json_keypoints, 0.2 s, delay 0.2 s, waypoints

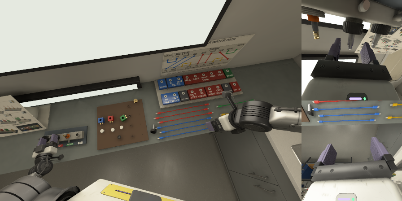R 370 -268 331, 7 5 -100, 52 -85 -1, 94. L 118 629 104, 80 51 -32, -53 85 1, 56. Base. Head 12 69. Camera 215 12 836, 36 8 -93, 21 -98 0
{"right": {"points": [361.9, -275.0, 450.9, 340.0, -219.9, 332.0, 399.5, -317.1, 330.6]}, "left": {"points": [22.1, 568.0, 142.5, 98.0, 660.9, 104.4, 138.2, 596.7, 103.3]}, "base": [0.0, 0.0, 0.000], "head": [0.211, 1.199]}

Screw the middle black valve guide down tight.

{"right": {"points": [361.7, -275.3, 450.9, 339.8, -220.2, 332.0, 399.4, -317.4, 330.7]}, "left": {"points": [52.4, 565.3, 175.1, 95.1, 658.7, 102.3, 147.1, 603.5, 101.5]}, "base": [0.0, 0.1, 0.000]}
